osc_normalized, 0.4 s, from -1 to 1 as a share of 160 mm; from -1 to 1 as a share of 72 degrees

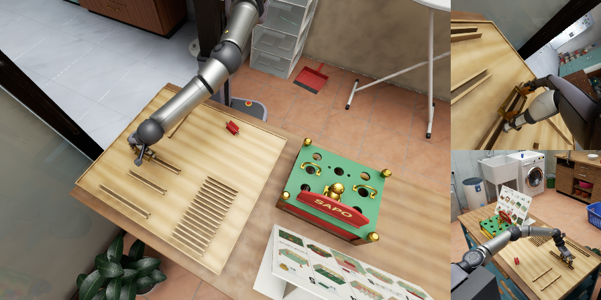R -194 -660 49, 0 0 -100, -96 27 0, 79, tips 12 -6 104, 20 85 106, 5 84 105, -8 34 55. Base. Camera 202 -961 748, -14 46 -88, 97 24 -3

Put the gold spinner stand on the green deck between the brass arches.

[0.000, 0.000, 0.000, 0.000, 0.000, 0.000, -0.67, -0.001, 0.028, 0.000, 0.000, -0.050, -0.001, 0.000, -0.029, 0.000, 0.000, 0.000, 0.000, 0.000, 0.000, 0.000]
